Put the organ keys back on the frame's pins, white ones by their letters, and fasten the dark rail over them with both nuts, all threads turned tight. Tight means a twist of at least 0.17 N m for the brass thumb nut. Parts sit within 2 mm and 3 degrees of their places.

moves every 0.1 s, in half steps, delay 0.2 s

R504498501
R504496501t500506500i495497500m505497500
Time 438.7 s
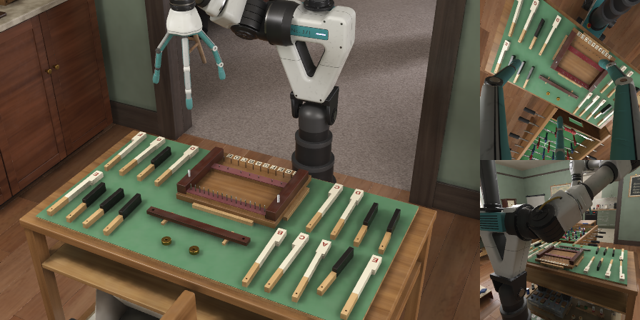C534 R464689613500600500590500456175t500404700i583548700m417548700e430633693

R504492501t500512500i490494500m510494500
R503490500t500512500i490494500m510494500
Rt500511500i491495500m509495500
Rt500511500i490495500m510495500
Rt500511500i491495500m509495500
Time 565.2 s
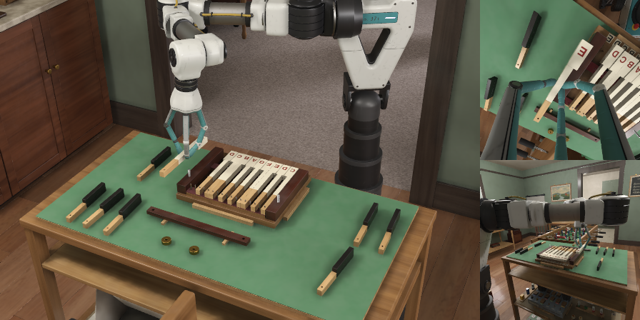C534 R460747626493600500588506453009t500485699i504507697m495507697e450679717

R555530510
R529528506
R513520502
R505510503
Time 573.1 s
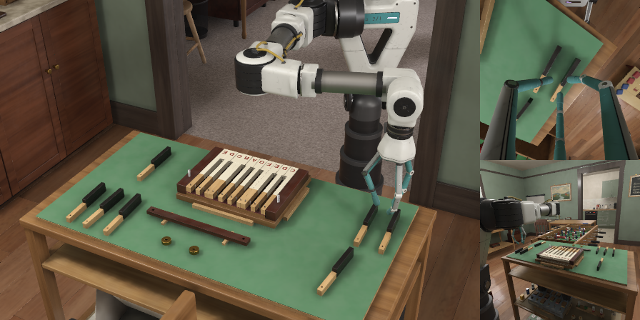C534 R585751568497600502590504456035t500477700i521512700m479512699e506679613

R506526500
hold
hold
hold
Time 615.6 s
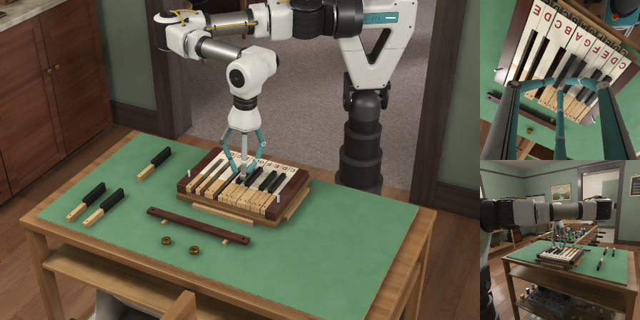C534 R495752609494600503588507452026t500480700i516510699m484510699e450680684

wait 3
R492486509t500498500i502501500m498501500
R478476517t500496500i503502500m496502500
R454474533m497502500
R430480551
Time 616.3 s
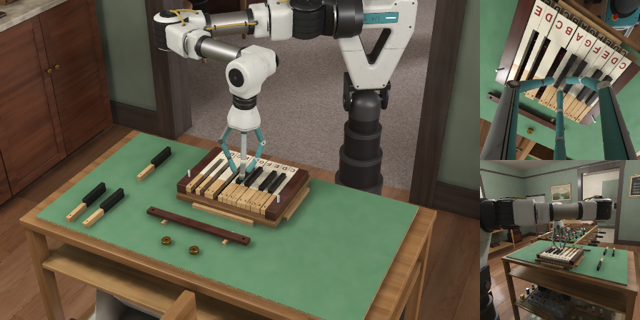C534 R495751610494600503588507452030t500479700i518511699m482510700e450680685

R407488564499500498500
R393494573
R385496577499500498500e504484629
R384496577
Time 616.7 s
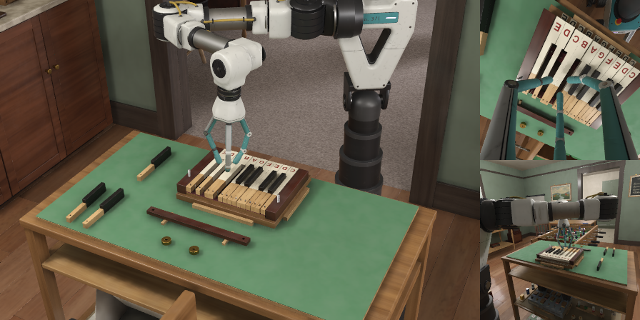C534 R484748617495600503588506452035t500476700i520512699m480512700e448678696

R382496578
R382496580499500498500
R382498580e522488600
R382498580e524492591
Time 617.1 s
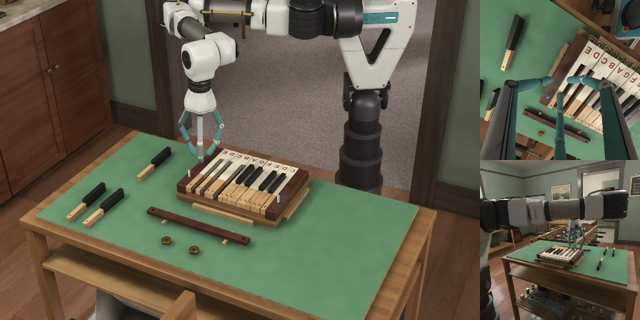C534 R465748628496600502588505452035t500476700i520512699m480512700e449675715

R384500577e523492577
R389504574e522492566
R403518565500500500500e518496553
R422534553
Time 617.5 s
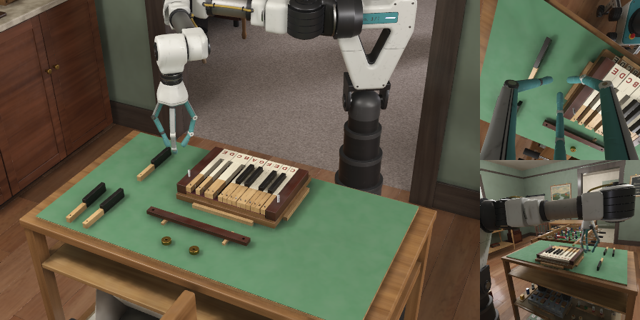C534 R447748640497600502588504452035t500476700i520512699m480512700e453674730

R450544536
R474548518
R490538509
R499524502498502501500
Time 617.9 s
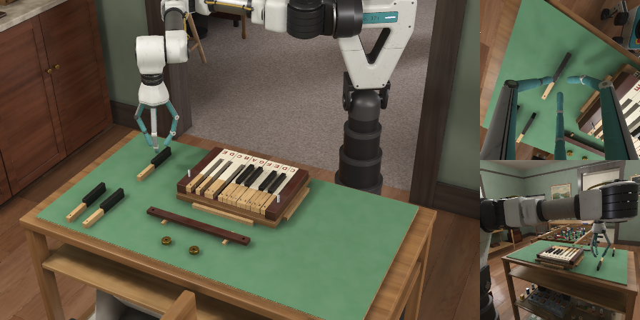C534 R435753648497600502588503452035t500476700i520512699m480512700e455673737

hold
hold
R502500501500500500500
hold
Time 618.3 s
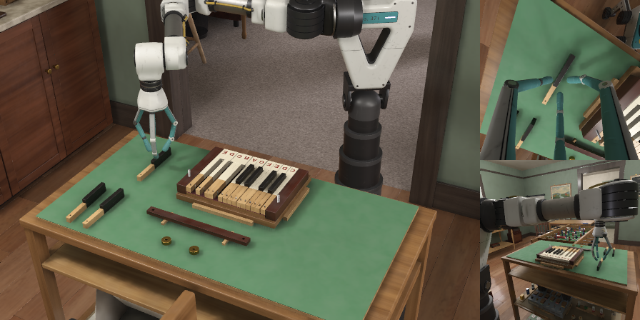C534 R434758649497600501588503452035t500476700i520512699m480512700e456673737

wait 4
R502498499
hold
hold
R500516500
R499532498498498501500t500502500i499499500m501499500
R500540500
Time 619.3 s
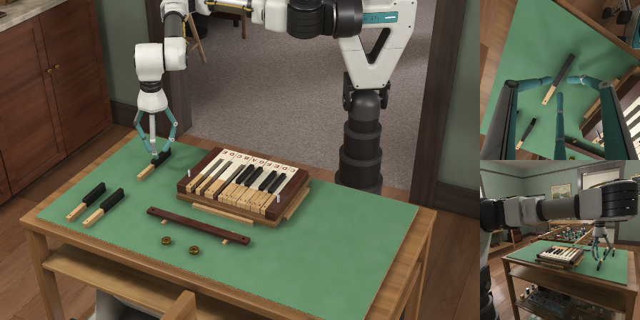C534 R434758648497600502588503452035t500476700i520512699m480512700e455673737

R502536499t500503500i498498500m503499500
R502524501t500506500i496498500m505498500
R502514499i496498500m504497500
Rt500503499m502498499
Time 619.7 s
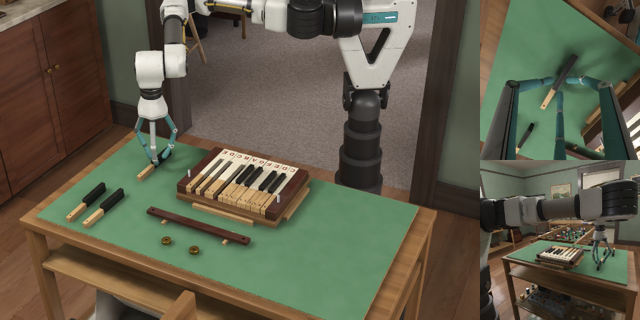C534 R434764648497600501588503453030t500479700i519511699m482511700e455672736

Rt500507497i491495497m509495497
Rt500501500i499499500m501500500
Rt500498501i500499501m498501501
Ri498498501
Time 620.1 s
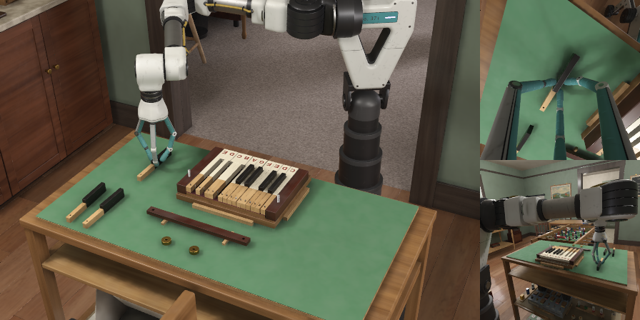C534 R433766648497600501588503453016t500485698i512508698m488508698e455672736

hold
Rt500501500i499500500
Rt500507498i494496497m507496498
Rt500513496i487492494m515491495
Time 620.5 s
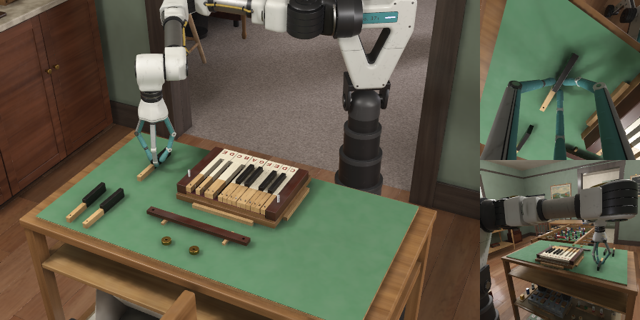C534 R433766648497600501588503453019t500482700i511507700m485509699e455672736

Rt500515494i483489492m518489492
Rt500514495m513491494
Rt500516495i489489495
Rm510491496
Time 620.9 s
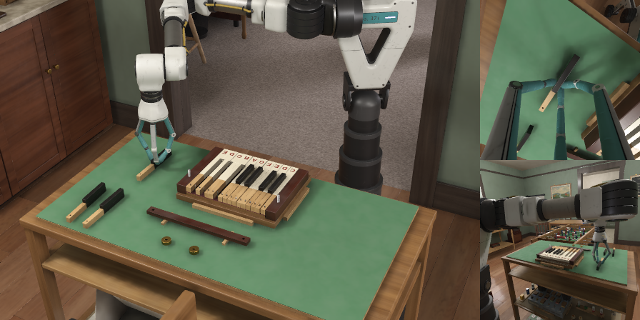C534 R433766648497600501588503453007t500486698i504506697m494506697e455672736

Rt500515495m509490496
hold
hold
R502474501e500508500
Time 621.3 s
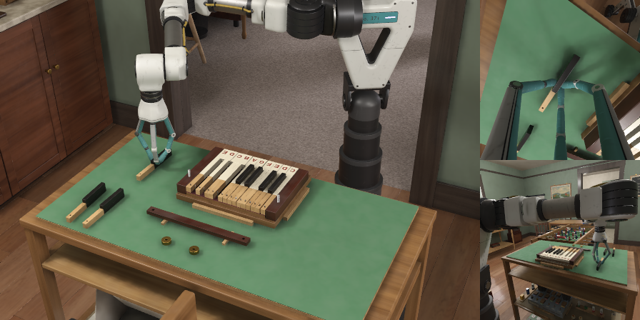C534 R433766648497600501588503453007t500486699i504506697m494506697e455672736

R504450501i490487494e501508504
R511418496e502506506
R520398490502500501500e498498494
R544394474e493502483
